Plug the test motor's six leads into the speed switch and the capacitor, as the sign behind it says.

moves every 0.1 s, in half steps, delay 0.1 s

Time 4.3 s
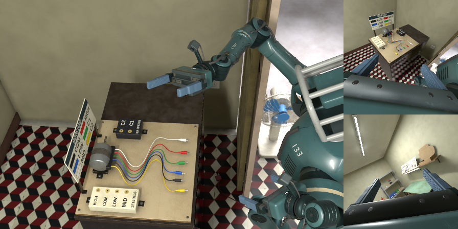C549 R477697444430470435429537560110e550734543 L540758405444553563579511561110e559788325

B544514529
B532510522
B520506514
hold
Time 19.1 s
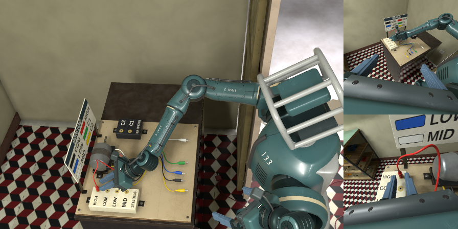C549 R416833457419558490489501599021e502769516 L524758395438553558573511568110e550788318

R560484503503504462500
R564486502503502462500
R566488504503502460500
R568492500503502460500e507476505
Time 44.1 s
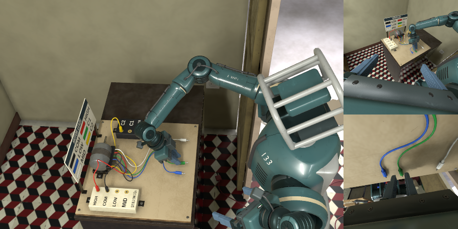C549 R486843489551586500499500600021e508769537 L524758395438553558573511568110e550788318

R508518501500498500500e498504498
R504508500e500502500
Re500500500
R502504500500500500479
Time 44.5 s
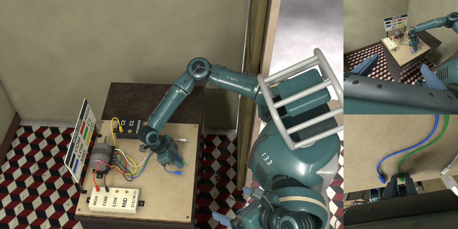C549 R487848489551586500499501600021e508770537 L524758395438553558573511568110e550788318

hold
hold
R501502504502500498500
hold
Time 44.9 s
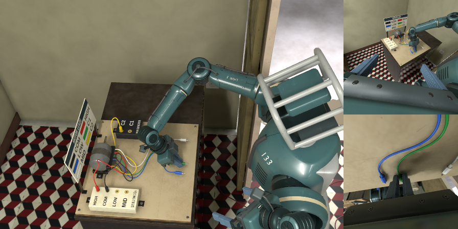C549 R487848488551586500499501600011e508770537 L524758395438553558573511568110e549788318

hold
hold
R497482506501500510500
R491462509499498522500
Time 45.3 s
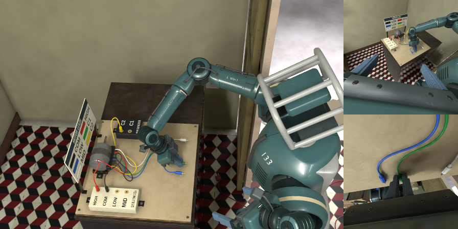C549 R488848488551586500499501600010e507770537 L524758395438553558573511568110e549788318

R482446512498498532500
R478446515498498536500
R471450523498498536500
R464456528498498536500e536462539
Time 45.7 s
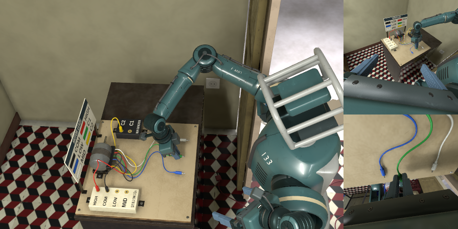C549 R484837491530596500497501600010e513762544 L524758395438553558573511568110e550788318

R460460533498498536500e538466539
R457464537497498538500e540472539
R455470541497496538500e540480539
R452476545497496538500
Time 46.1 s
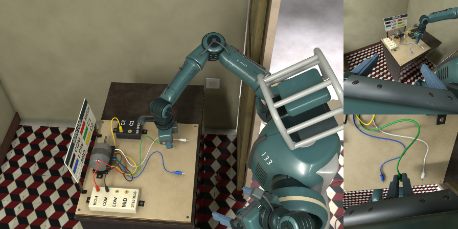C549 R475829498503600498496502600010e520755553 L524758395438553558573511568110e550788318

R448478544498498536500
R446482546498498536500
R446486546497498538500
R446490548497498538500
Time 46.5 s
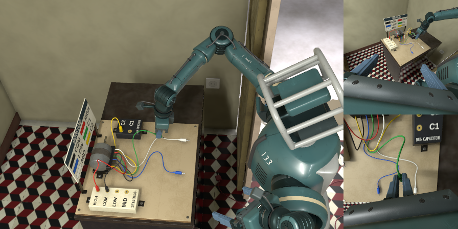C549 R464825508477597496493502600010e528754560 L524758395438553558573511568110e550788318

R446494546497496538500
R444498544497496538500e529518528
R447502542495498538500e529516526
R447504540495498538500e522524521
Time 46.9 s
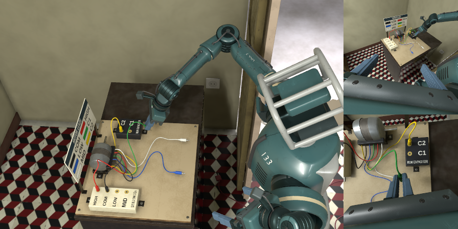C549 R453824518452587494491502600010e535758567 L524758395438553558573511568110e550788318

R449508536497498538500
R452510532497498538500
R456512527497498538500
R459514521497498538500
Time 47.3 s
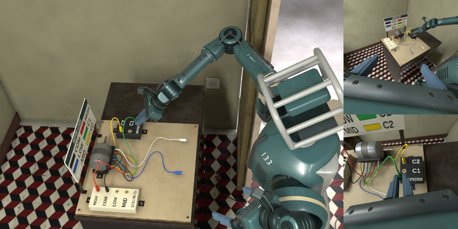C549 R443825525430571491489501599010e539763571 L524758395438553558573511568110e550788318

R464518514497498538500
R469520506498498534500
R481516504499498522500
R492508503
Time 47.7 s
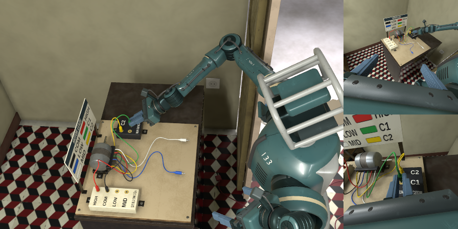C549 R436829528415552490488500599010e540774574 L524758395438553558573511568110e550788318

hold
hold
R500500498
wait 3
R499504494
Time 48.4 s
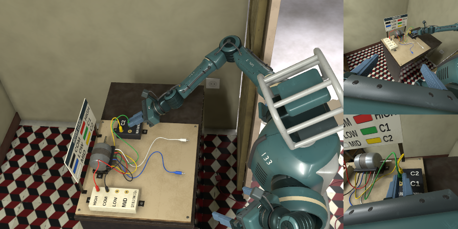C549 R435830528414551489488500599010e540776574 L524758395438553558573511568110e550788318

R497508490
R495510489
R497508494
R499508496
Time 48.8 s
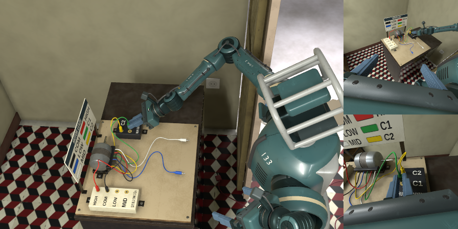C549 R435831526414551489488500599010e539777573 L524758395438553558573511568110e550788318

R500510498
R500514500
R500516500
hold
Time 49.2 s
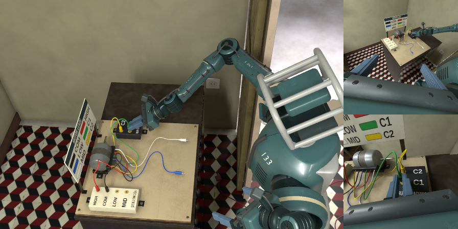C549 R435833526414550490488500599010e538778573 L524758395438553558573511568110e550788318

R500508500498500500500
hold
hold
R500516500
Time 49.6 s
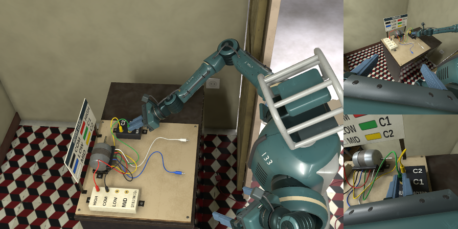C549 R435834526414550489488500599010e538779573 L524758395438553558573511568110e550788318

R500524500
R500530500
R502532500
R502534500
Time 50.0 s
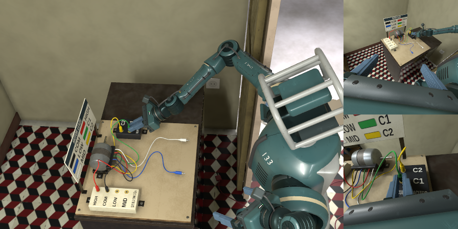C549 R435835526413549489488500599010e538781573 L524758395438553558573511568110e550788318

R502536500
hold
R502530500
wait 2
R502514500
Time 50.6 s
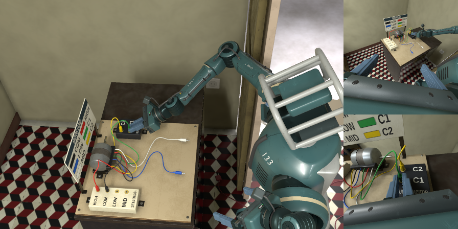C549 R435836526413548489488500599010e539782573 L524758395438553558573511568110e550788318

R500502500
R500500500
hold
R502498500
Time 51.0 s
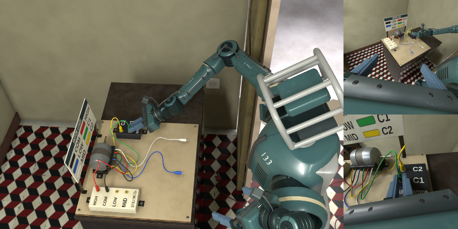C549 R435836526414550489488500599010e538781573 L523758395438553558573511568110e550788318

hold
R502498500500500500511
R500500500
hold
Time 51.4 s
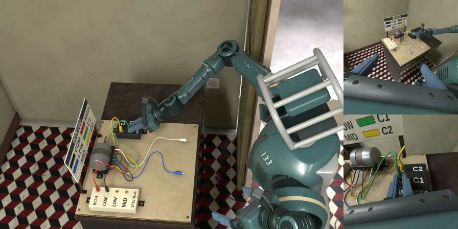C549 R435836526414550489488500599010e538781573 L523758395438553558573511568110e550788318

hold
hold
hold
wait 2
R512488497499502488500
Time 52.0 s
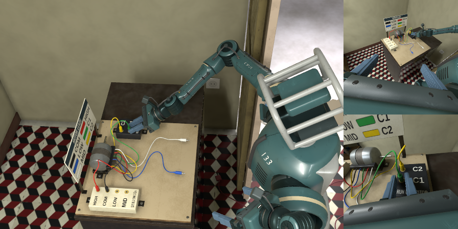C549 R435836526414550489488500599021e538781573 L524758395438553558573511568110e550788318

R529474495499504476500
R540468489500506468500
R542474483501506462500
R542480473501506460500
